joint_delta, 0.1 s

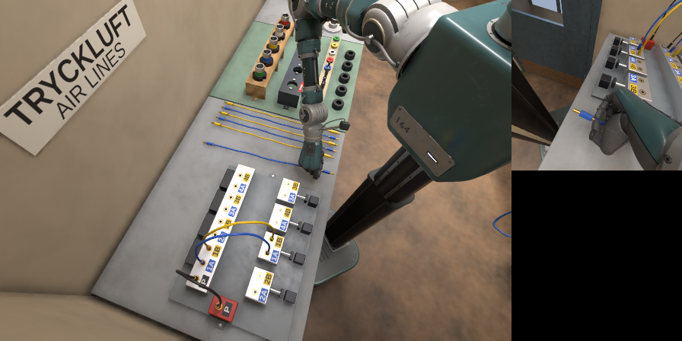R joints -16 74 -69 119 -13 -7 62, 79 -162 33, -34 21 -92, 71 70 -10, 0, tips 18 37 107, 19 54 107, 7 45 64, -10 42 57, -22 41 52. Torso joints 908. Base. Camera 476 132 821, -20 -43 -88, -92 40 2

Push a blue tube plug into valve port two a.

R532506478526506458475500t502516490i503486491m500500500r500500500l500500500 B500500500
